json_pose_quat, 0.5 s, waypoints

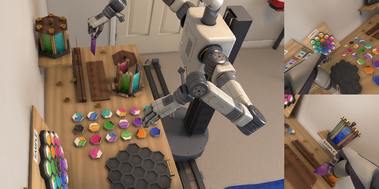R 613 -144 219, 19 2 -98, 95 26 19, 0, tips 15 39 125, 17 52 126, 6 44 65, -10 41 58, -22 41 52. L 429 499 308, 0 0 -100, -100 0 0, 96, tips 15 12 123, 21 -106 124, 4 -106 125, -13 -107 122, -28 -104 102. Base. Camera 732 1134 1197, -22 -64 -74, -97 21 11
{"right": {"position": [0.613, -0.144, 0.219], "rotation": [0.069, 0.604, 0.791, 0.067], "gripper": 0.000, "thumb": [0.015, 0.039, 0.125], "index": [0.017, 0.052, 0.126], "middle": [0.006, 0.044, 0.065], "ring": [-0.010, 0.041, 0.058], "little": [-0.022, 0.041, 0.052]}, "left": {"position": [0.429, 0.499, 0.308], "rotation": [0.000, 0.707, -0.707, 0.000], "gripper": 0.096, "thumb": [0.015, 0.012, 0.123], "index": [0.021, -0.106, 0.124], "middle": [0.004, -0.106, 0.125], "ring": [-0.013, -0.107, 0.122], "little": [-0.028, -0.104, 0.102]}, "base": [0.000, 0.000, 0.000]}

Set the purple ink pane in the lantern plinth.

{"right": {"position": [0.514, -0.081, 0.270], "rotation": [0.062, 0.461, 0.883, 0.058], "thumb": [0.016, 0.048, 0.122], "index": [0.018, 0.043, 0.122], "middle": [0.006, 0.045, 0.062], "ring": [-0.011, 0.042, 0.056], "little": [-0.022, 0.042, 0.051]}}
